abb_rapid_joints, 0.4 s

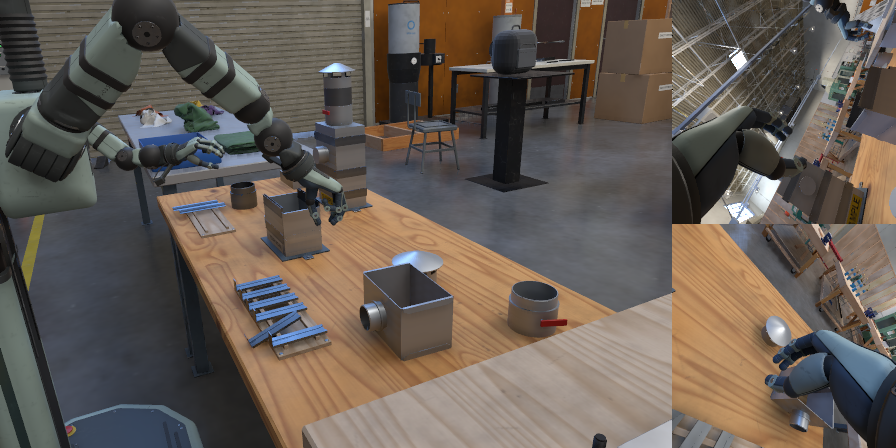R joints 144 32 11 110 25 6 -18, 538 -302 174, -2 1 -100, 99 -15 -2, 17, tips 13 24 105, 20 54 105, 5 54 105, -8 34 55. L joints 122 91 12 130 -41 -9 -140, 449 240 205, 83 -31 -46, -24 54 -80, 36, tips 12 -15 104, 20 -63 106, 5 -64 106, -9 -34 55. Torso joints 677. Base. Camera 149 -1202 521, 39 85 -34, 90 -43 -4
T_ROB_R: MoveAbsJ [143.7,31.6,11.5,110.4,24.7,6.0,-18.0], vmax, fine, tool0;
T_ROB_R: g_MoveTo 16.6;
T_ROB_R: Set_thumb [13.1,24.5,104.6];
T_ROB_R: Set_index [19.9,53.6,105.5];
T_ROB_R: Set_middle [5.1,53.9,105.5];
T_ROB_R: Set_ring [-8.2,33.8,55.1];
T_ROB_L: MoveAbsJ [122.2,91.5,12.3,129.6,-40.7,-8.6,-139.5], vmax, fine, tool0;
T_ROB_L: g_MoveTo 36.2;
T_ROB_L: Set_thumb [12.4,-14.9,104.3];
T_ROB_L: Set_index [20.1,-63.2,105.6];
T_ROB_L: Set_middle [5.1,-64.1,105.7];
T_ROB_L: Set_ring [-8.5,-33.7,55.4];
Set_torso [677.1];
Set_base [0.0,0.0,0.0];

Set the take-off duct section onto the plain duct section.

T_ROB_R: MoveAbsJ [138.2,39.2,4.5,94.2,15.0,-2.7,-33.6], vmax, fine, tool0;
T_ROB_R: g_MoveTo 17.0;
T_ROB_R: Set_thumb [13.0,24.6,104.5];
T_ROB_R: Set_index [20.2,53.8,105.3];
T_ROB_R: Set_middle [5.1,54.3,105.4];
T_ROB_R: Set_ring [-8.2,33.7,54.8];
T_ROB_L: MoveAbsJ [122.2,91.5,12.3,129.6,-40.7,-8.6,-139.6], vmax, fine, tool0;
T_ROB_L: g_MoveTo 36.4;
T_ROB_L: Set_thumb [12.5,-15.0,104.3];
T_ROB_L: Set_middle [5.0,-64.2,105.6];
T_ROB_L: Set_ring [-8.5,-33.8,54.9];
Set_base [0.0,0.2,0.0];
